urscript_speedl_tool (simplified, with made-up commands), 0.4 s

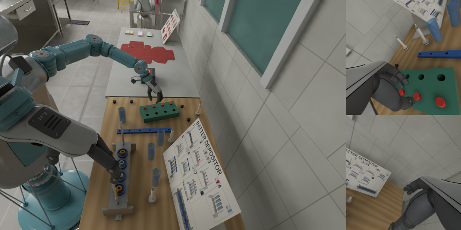R -127 314 179, 0 100 0, 99 0 -16, 96, tips 15 -12 123, 21 106 124, 4 106 125. L -36 758 921, 0 100 0, -92 0 40, 30, tips 15 -24 125, 24 -69 125, 7 -70 125. Base. Camera 856, 8 69 72, 99 -11 0

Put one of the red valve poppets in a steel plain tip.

right: speedl(in_tool([0.000, 0.000, 0.000, 0.00, 0.00, 0.00]), a=5)
right: rq_move(0)
right: set_thumb([0.000, 0.000, 0.000])
right: set_index([0.000, 0.000, 0.000])
right: set_middle([0.000, 0.000, 0.000])
left: speedl(in_tool([0.001, -0.002, 0.096, -0.01, 0.01, 0.00]), a=5)
left: rq_move(185)
left: set_thumb([0.000, -0.010, 0.000])
left: set_index([0.000, 0.005, 0.000])
left: set_middle([-0.002, 0.008, 0.000])
set_base([0.000, 0.000, 0.000])
